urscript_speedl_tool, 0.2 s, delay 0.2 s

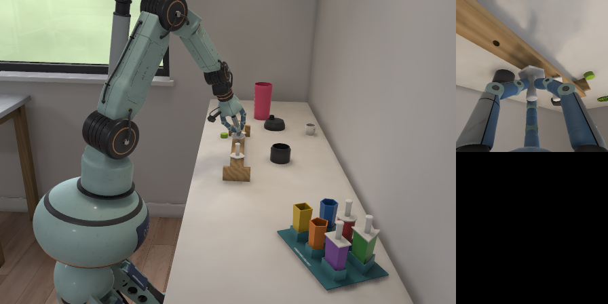R 53 546 1572, 33 90 28, -22 -22 95, 10, tips 0 -13 145, 11 6 145, -12 6 145. Base. Camera 673, 1 38 93, 100 -3 0

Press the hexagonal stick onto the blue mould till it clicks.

speedl(in_tool([-0.039, -0.022, -0.094, 0.03, -0.02, 0.08]), a=5)
rq_move(255)
set_thumb([0.000, 0.000, 0.000])
set_index([0.000, 0.000, 0.000])
set_middle([0.000, 0.000, 0.000])
set_base([0.000, 0.000, 0.00])
